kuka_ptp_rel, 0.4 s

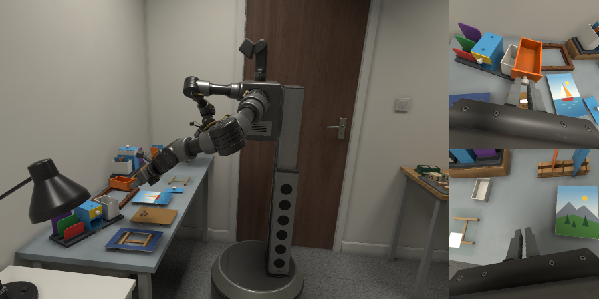R joints 98 -13 139 131 73 -50 -46, 470 -276 885, 55 15 -82, 26 -97 0, 8. L joints 52 78 -78 111 -16 -19 -95, 552 440 917, 73 -22 -65, -29 -96 0, 14. Torso joints 765. Base. Camera 92 1504 1397, 8 -96 -28, -100 -9 3

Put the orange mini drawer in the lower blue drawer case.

R: PTP_REL {A1 0.01, A2 -0.13, A3 -0.04, A4 -0.04, A5 -0.11, A6 0.01, A7 0.23}
R: GRIP(9.1)
L: PTP_REL {A1 -1.15, A2 3.58, A3 0.91, A4 -16.15, A5 0.13, A6 22.90, A7 -7.84}
L: GRIP(0.5)
